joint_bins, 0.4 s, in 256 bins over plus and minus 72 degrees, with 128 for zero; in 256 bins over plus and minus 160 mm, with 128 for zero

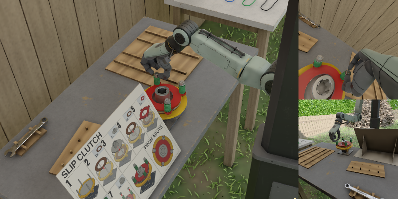R joints -73 10 93 0 -66 0, 225 551 141, 0 0 -100, 29 96 0, 10, tips 22 36 129, 23 77 131, 8 52 89, -13 49 79. Torso joints 833. Base. Camera -866 82 1149, 66 31 -69, 37 -93 -6

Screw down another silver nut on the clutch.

139 135 119 163 119 68 16 128 125 128 129 123 127 128 128 128 128 128 128 128 128 128 128
